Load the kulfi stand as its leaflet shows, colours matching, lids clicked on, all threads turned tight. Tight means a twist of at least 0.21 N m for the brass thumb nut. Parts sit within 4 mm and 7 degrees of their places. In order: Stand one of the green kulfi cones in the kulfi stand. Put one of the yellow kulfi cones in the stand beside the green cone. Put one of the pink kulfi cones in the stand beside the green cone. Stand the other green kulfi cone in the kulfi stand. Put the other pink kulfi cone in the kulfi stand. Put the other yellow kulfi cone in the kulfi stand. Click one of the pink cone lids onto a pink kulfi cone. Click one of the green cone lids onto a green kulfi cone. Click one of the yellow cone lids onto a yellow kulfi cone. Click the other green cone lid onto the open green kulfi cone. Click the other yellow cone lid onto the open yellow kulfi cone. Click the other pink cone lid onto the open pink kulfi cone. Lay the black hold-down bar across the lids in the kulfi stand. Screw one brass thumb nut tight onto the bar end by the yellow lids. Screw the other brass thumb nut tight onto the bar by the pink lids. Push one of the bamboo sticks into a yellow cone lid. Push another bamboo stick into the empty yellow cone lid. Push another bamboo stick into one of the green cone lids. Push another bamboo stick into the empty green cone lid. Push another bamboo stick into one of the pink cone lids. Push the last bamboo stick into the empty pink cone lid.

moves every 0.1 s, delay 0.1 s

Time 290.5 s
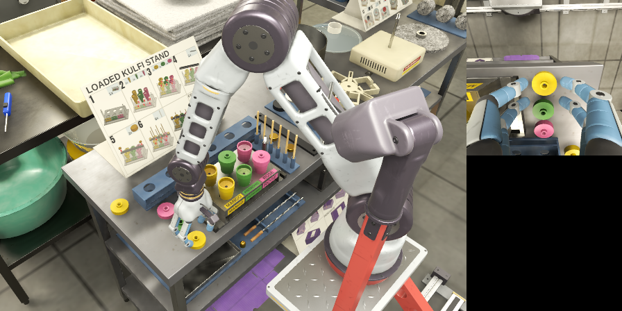C545 R477739415500600499429500429050t518467647i518533646m482533646r482467646e512590406

hold
R500508500
R501516500
R500520500
R501517500t500502500i500499500m500499500r500502500
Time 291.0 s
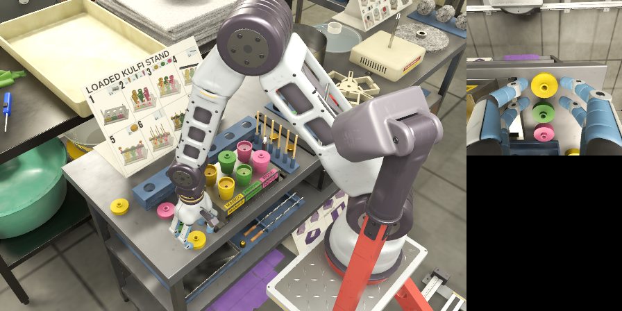C545 R477743415500600500429500429050t518467647i518533646m482533646r482467646e508593407

R500512500t500505500i500495500m500496500r500505500
R500507500
Rt500505500i500495500m500496500r500505500
Rt500505500i500495500m500496500r500505500
Rt500505500m500496500
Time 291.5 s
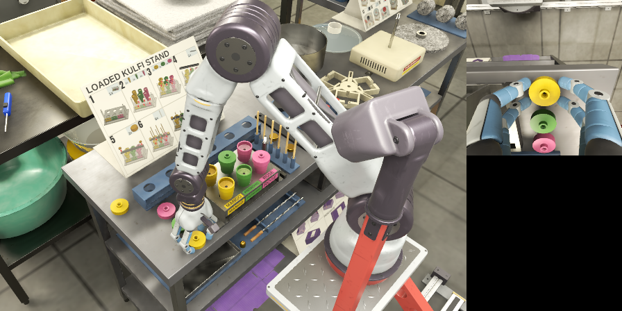C545 R477747415500600500429500429041t518473647i518530646m482529646r482470646e506596407

Rt500505500i500496500m500496500r500505500
Rt500499500i500499500m500501500
Ri500501500r500504500
R501501500r500505500
R501492500t500501500i500500501r500500501
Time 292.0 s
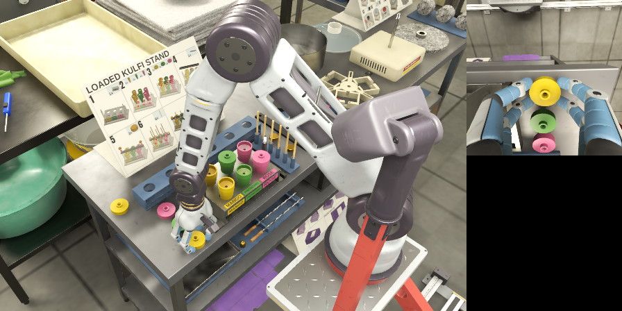C545 R477747415500600500429500429039t518474647i518529646m482528646r482474646e506596407

R500480499t500507498i500491498m500491498r500508498
R499463499t500513496i500482495m500483495r500515494
R500451500t500513496i500481494m500481495r500518493
R500443502
R501442505t500512496i500480494m500481495r500519494
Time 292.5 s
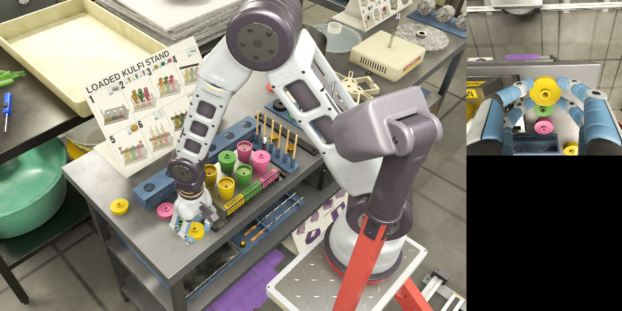C545 R477731415500600500429500429033t519477646i518527646m482526645r482477646e521583403

R503445515499500500500t500513495i500479493m500480494r500519493
R506451527
R508465542m500481494
R510479551
R511493557
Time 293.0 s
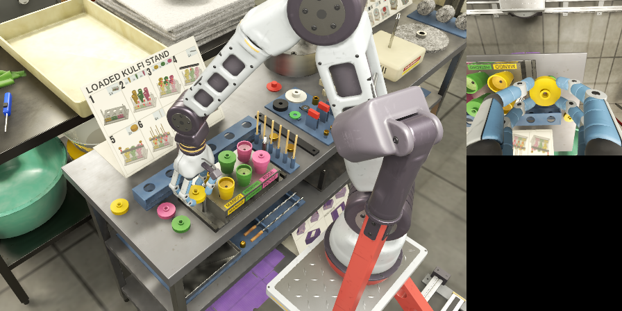C545 R480707428500600499429499429032t519478646i518526646m482525646r482477646e539575405

R512501556
R511505550
R508505540
R505509524
R502513511
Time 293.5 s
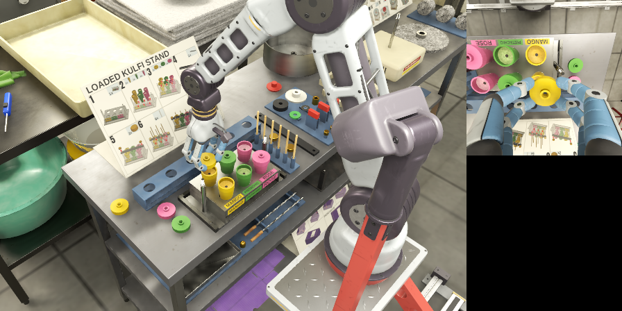C545 R484707453500600499429499429032t519478646i518526646m482525646r482477646e537578416

R501510502
R500504500501500500500
hold
hold
R500509500
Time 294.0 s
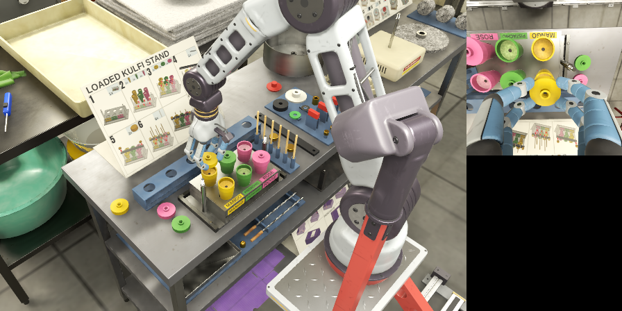C545 R485711454500600500429500429032t519478646i518526646m482525646r482477646e536579417

R501518500
R501520500
R501515500
R500512500
R500509500
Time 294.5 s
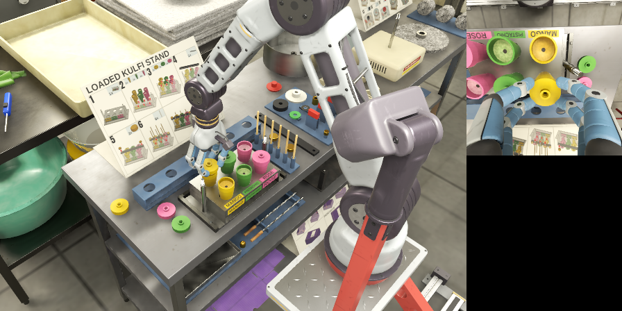C545 R485718454500600500429500429032t519478646i518526646m482525646r482477646e532582420

R500508500
R500510500
R500513500
R500516500
R500515500
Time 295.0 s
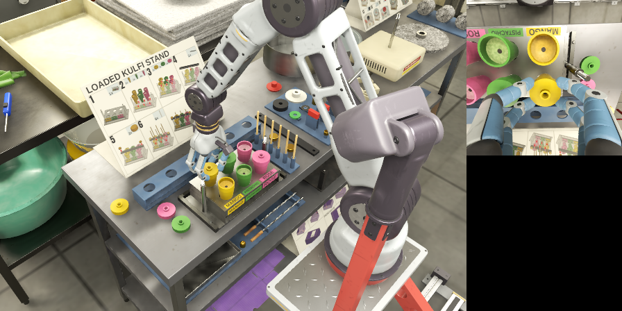C545 R485722455500600500429500429032t519478645i518526645m482525645r482477645e529584422

Rt499510497i500485496m500485496r500515496
R501502499t499503499i500495499m500495499r500505499
R501496500t499500500i500500501m500500501r500500501
R501495500t500499500i500501500m500501500
R500496500r500499500
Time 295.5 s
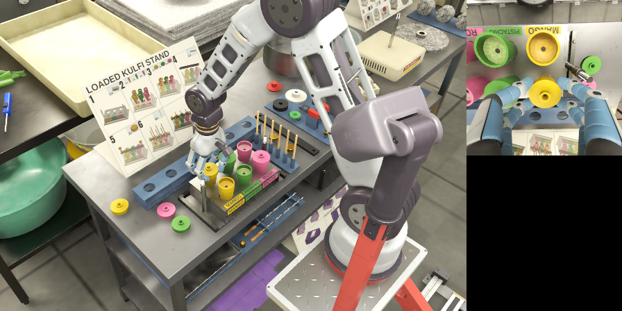C545 R485722455500600500429500429036t519476646i518528646m482527646r482476646e530584422

Rt500499500m500500499
Rt500498500i500502500m500502500r500497500
R500499500t500497500m500503500r500497500
Ri500503500r500498499
R500498500i500501500m500501500
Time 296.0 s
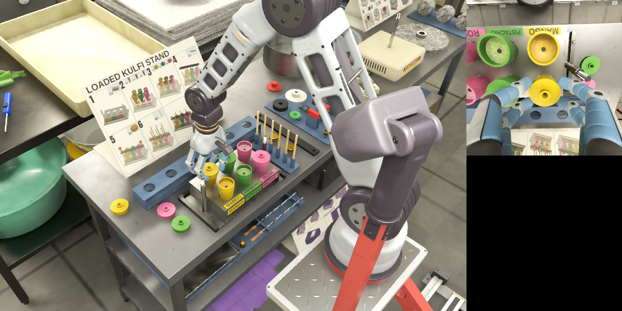C545 R485721454500600500429500429041t520473646i518530646m482529646r482473646e530583421

R500494499t499498500r500498500
R499489499t499500501i500499501m500500501r500499501
R499487499t499504501i500496501m500496501r500503502
R500487500t500508501i500493501m500493501r500508501
R500491500t500510500i500490500m500490500r500511500
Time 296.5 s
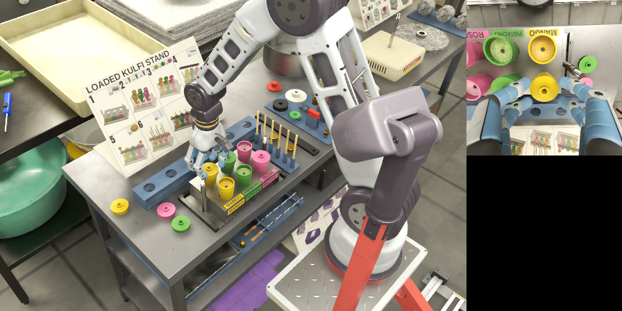C545 R485717454500600500429500429039t519474647i518529647m482529647r482473647e533581419

Rt500511500i500489500m500489500r500512500
Rt500511500i500488500m500488500r500512500
Rt500505500i500489500m500490500r500505500
Rt500504500i500495500m500495500r500505500
Ri500498499m500498499r500502499
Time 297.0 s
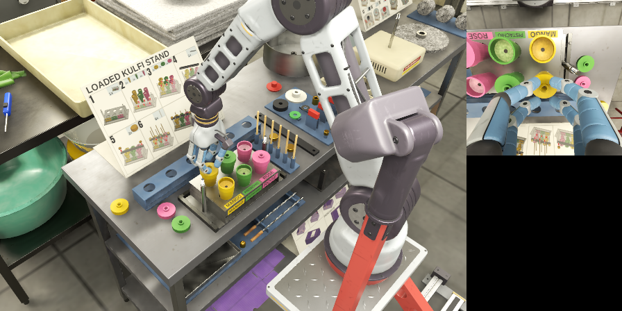C545 R485715454500600500429500429011t519488647i518515647m482514647r482487647e534581419

Rt500506498i500494497m500494497r500508497
Rt500501500i500498500m500498500r500501500
Rt500502499i500496499m500497499r500503499
R500501500t500498501i500501502m500501502r500498502
R500504500i500501501m500501501r500498501
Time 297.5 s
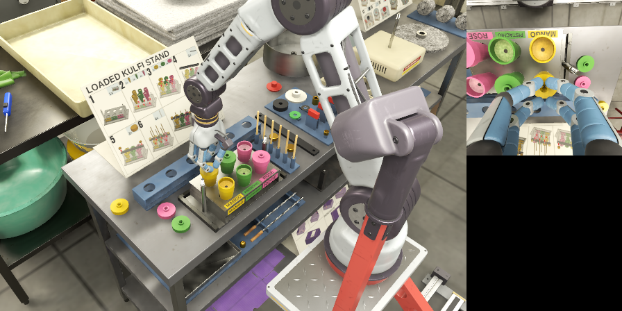C545 R485715454500600500429500429002t519491646i518509646m482509646r482491646e533581419

R500507500r500498501
R500509500
R500510500
R500509500
R500510500
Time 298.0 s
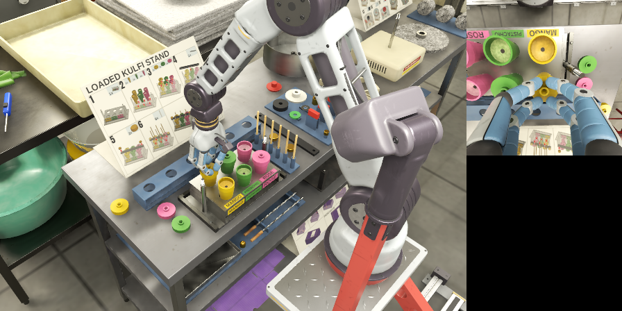C545 R485718454500600500429500429004t519490646i518510646m482510646r482490646e532582420

R500511500
R500510500
R501506500
R501500500t499499501
R500495500
R500490500
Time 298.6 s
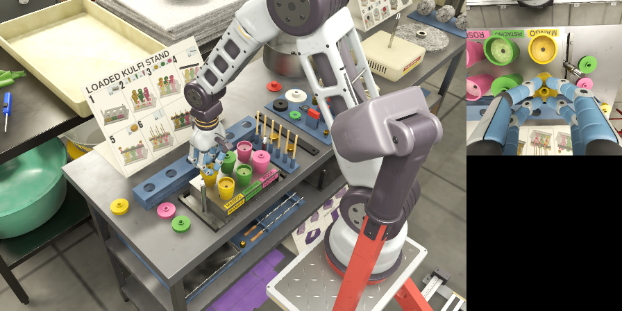C545 R485718454500600500429500429005t518489647i518511647m482511647r482489647e532582420

R500491500
Rt501500500
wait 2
Rt500499500i500501500m500501500r500499500
Rt500495500i500505500m500505500r500495500
Rt500492500i500508500m500508500r500492500
Rt500490500i500511500m500511500r500489500
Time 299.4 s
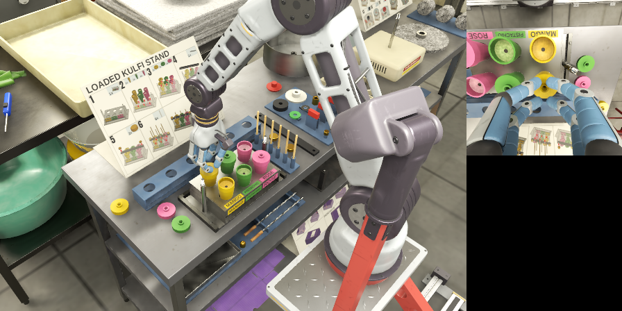C545 R485715454500600500429500429011t519486647i518513647m482513647r482487647e533581419

Rt500489500i500512500m500512500r500488500
Rt500489500i500512500m500512500r500488500
Rt500491500i500510500m500510500r500490500
hold
hold
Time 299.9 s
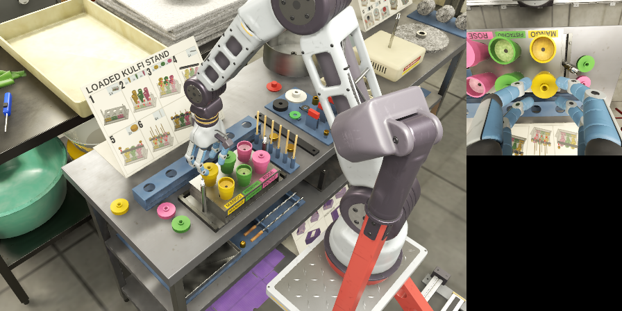C545 R485715454500600500429500429042t519471647i518529647m482529647r482471647e533581419

hold
hold
hold
R499490499t500497500i500502500m500502500r500498500
R497480496
R489475485i500502500m500502500r500498500
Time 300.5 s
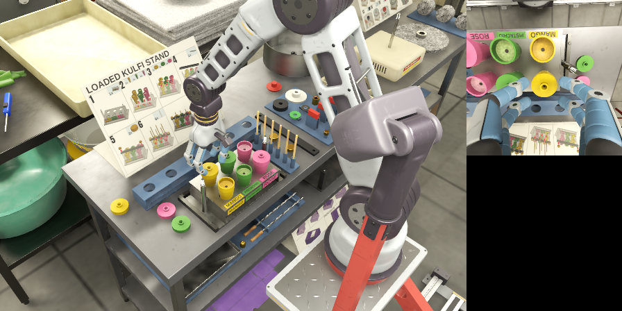C545 R484711454500600500429500429049t519467647i518532647m482532647r482468647e536579417

R480478473
R472485462
R468495457
R468512458
R473528464
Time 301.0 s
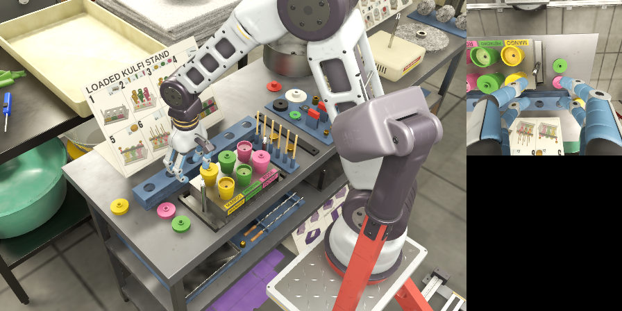C545 R471707435500600501429501429050t519466647i518533647m482533647r482467647e532578407

R481544475
R489553485
R496555494
R500551498
R501539500
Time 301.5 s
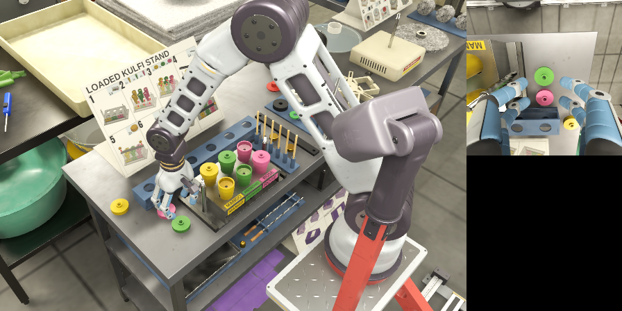C545 R466732427501600500429500429050t519466647i518533647m482533647r482467647e513590411

R500526501
R500512500
hold
R500500500
hold
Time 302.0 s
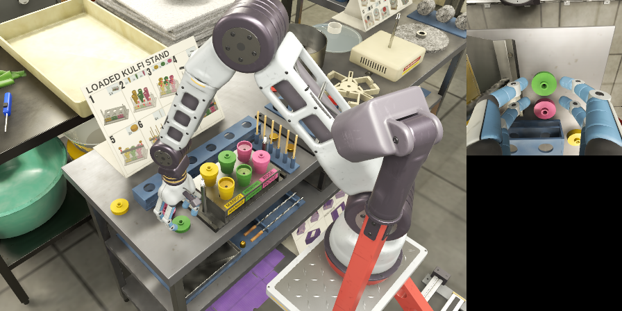C545 R465739428500600500429500429050t519466647i518533647m482533647r482467647e509594412

R500502500
R500508500
R500516500
R500519501
R500518500t500503500i500498500m500498500r500502500
R500513500t500506500i500495500m500495500r500505500
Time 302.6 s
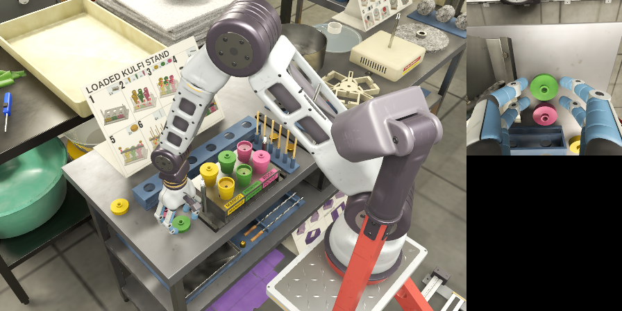C545 R466745428500600500429500429050t519467647i518533647m482533647r482467647e504599414

R500507500i500495500
Rt500506499i500495500m500495500r500505500
Rt500506500i500495500m500495500r500505500
Rt500506500i500495500m500495500r500505500
R501503500t499500500i500495500m500495500r500505500
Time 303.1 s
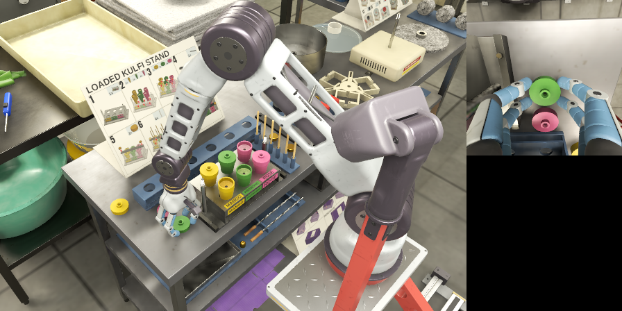C545 R465747428500600500429500429038t519474647i518529647m482528647r482472646e503600414

Ri500500499m500501500r500505500
Rm500501500r500501500
R501502500t500508498i500491498m500492498r500508498
R500493499t501513496i500482495m500482495r500515495
R500481499t501517495i500476493m500475492r500521493
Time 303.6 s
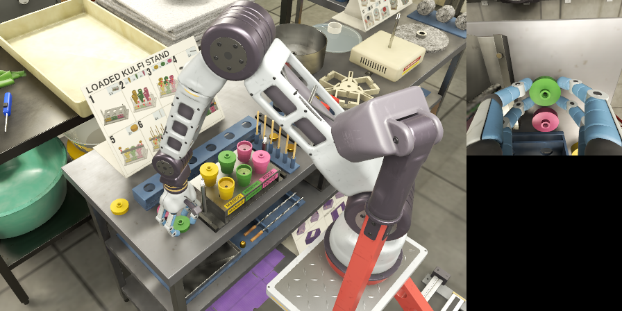C545 R465747428500600500429500429036t518475646i518527646m482527646r482476646e504599414

R500464500t500516495m500477492
R500452501i500479493m500479493
R501444501r500520493
R504443502
R512445507
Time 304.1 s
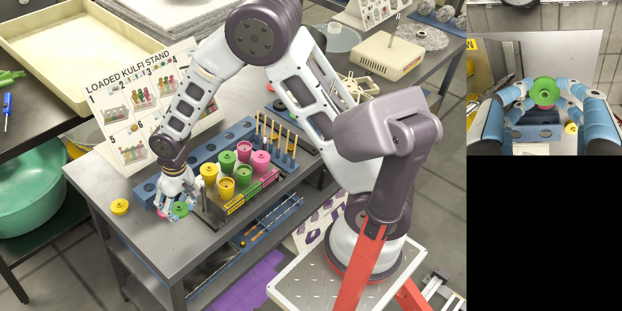C545 R466725428500600500429500429033t519477646i518525646m482524646r482477646e520585408

R522450513
R533463521
R542477526
R548490530
R550498530
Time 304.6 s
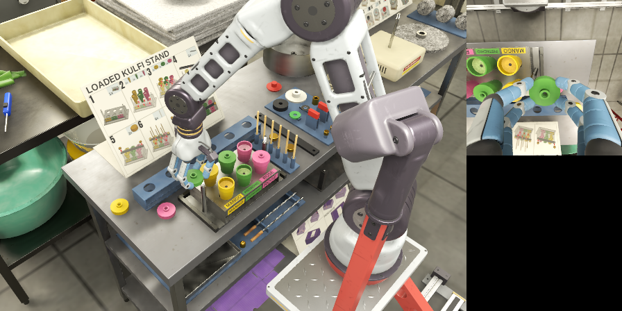C545 R481706438500600500429500429033t519477646i518525646m482524646r482477646e541575408

R550502531
R549503530
R543503526
R533505520
R519509512
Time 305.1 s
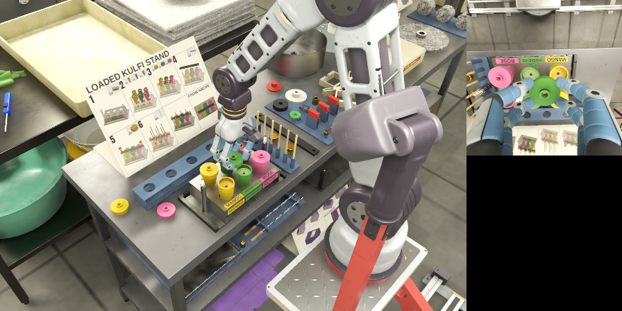C545 R505707453500600499429499429033t519477646i518525646m482524646r482477646e551573412

R509513505
R502510501
hold
hold
hold
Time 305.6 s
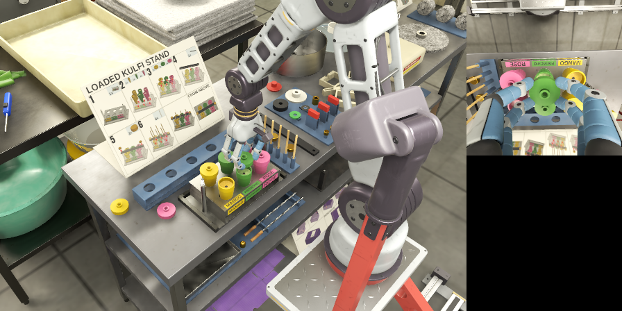C545 R509711455500600500429500429033t519477646i518525646m482524646r482477646e549574414

R501509500
R501517500
R501520500
R501516500
R500512500
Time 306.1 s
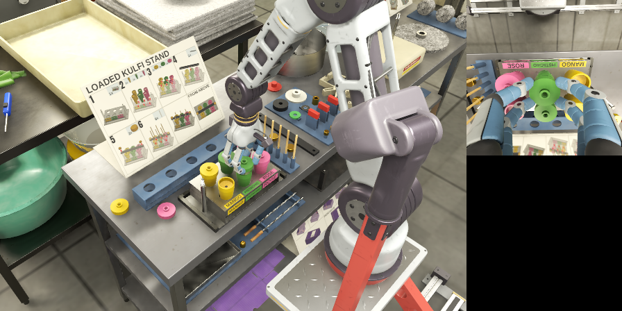C545 R509717455500600500429500429033t519477646i518525646m482524646r482477646e545576419

R500508500
R500508500
R500509500
R500513500
R501515500
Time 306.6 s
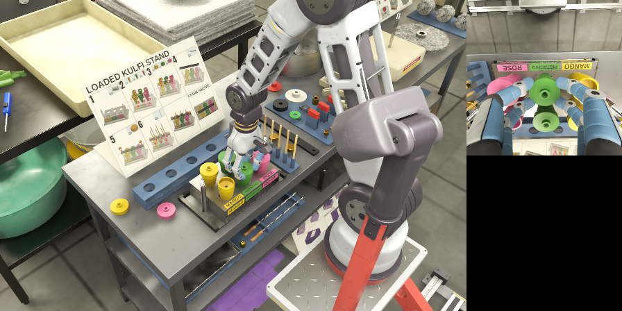C545 R509721455500600500429500429033t519476646i518525646m482524646r482477646e543578421

R500515500
R501510499t499512497i500484496m500484496r500515496
R501502499t500504499i500494499m500494499r500505499
R501496500t500499500i500500501m500500501r500500501
R500495500m500501500
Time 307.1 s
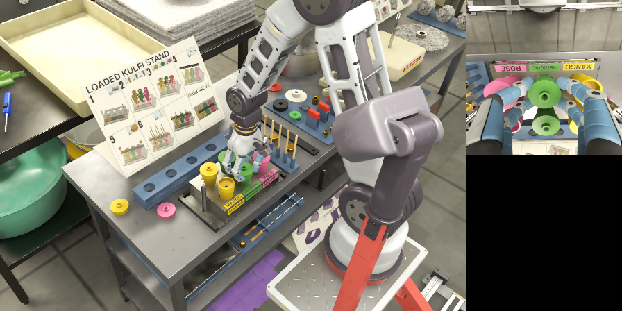C545 R509723455500600500429500429034t520476646i518526646m482525646r482476646e542578422

R500495500t499499500i500500499r500500499
Ri500500499m500501499r500500499
Rt500497499i500502499m500502499r500498499
Rt500496500i500504500m500504500r500496500
Rt500496500i500504500m500504500r500496500
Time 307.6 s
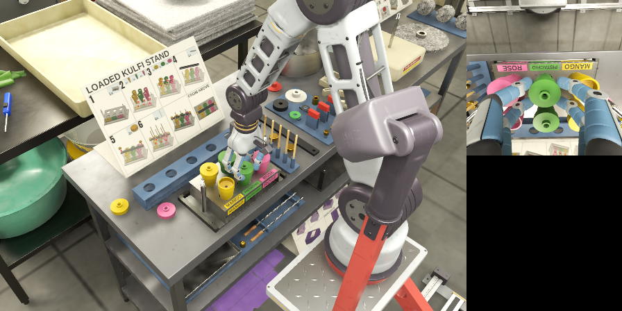C545 R509721455500600500429500429040t519473646i518529646m482528646r482474646e543578421

Ri500502500m500502500
hold
R500495500i500499501r500499501
R500486500m500500501r500499501
R500472500t499497500i500502501m500503501r500497501
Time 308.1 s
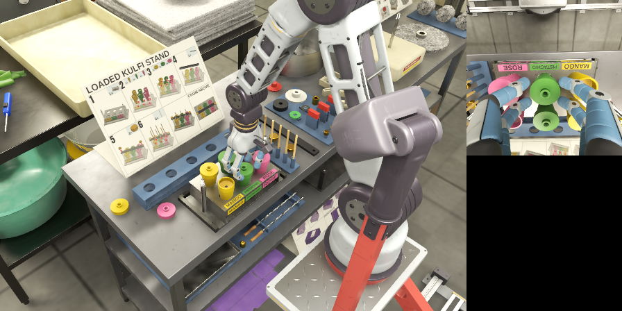C545 R509719455500600500429500429045t519470646i518531646m482531646r482470646e545577419

R499458500r500497500
R494456499500499500500
R485465498500498500500t500499500
R472483497500494500500
R460500495500489500500
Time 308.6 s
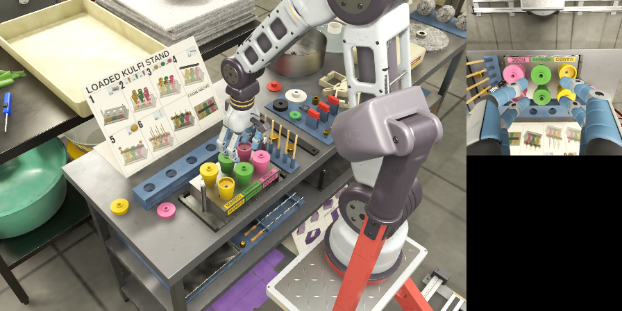C545 R503701454500600501432500427050t518467646i518533647m482533647r482467646e552572409

R451514494499485500500
R447519493499484500500
R446521493500484500500
R445522493500484501500
R445522493500483501500
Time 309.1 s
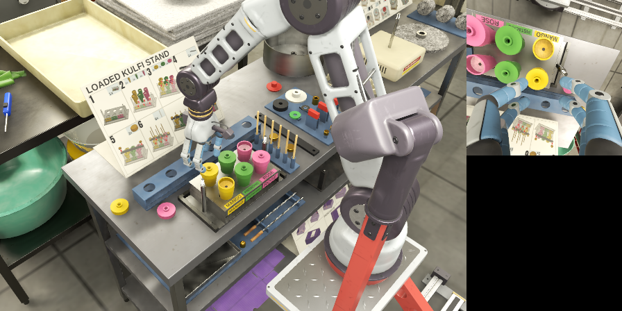C545 R476710450501600500455500411050t518467646i518533647m482533647r482467646e532580415

R446521494500483501500
R446521493500483501500
R446521494500484501500
R445521493500484501500
R446521493500484501500
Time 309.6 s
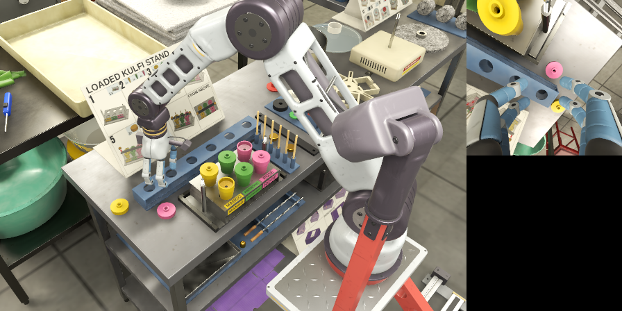C545 R448721446501600500484500401050t518467646i518533647m482533647r482467646e511595418

R446521493500483501500
R447521494500483501500
R452522495500485501500
R463525495500489501500
R477525497500493501500
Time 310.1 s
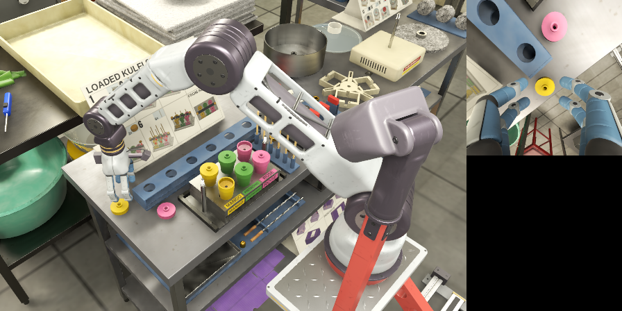C545 R423732443501600500511500401050t518467646i518533647m482533647r482467646e493613418

R489523499
R497516500
hold
R501501500
hold
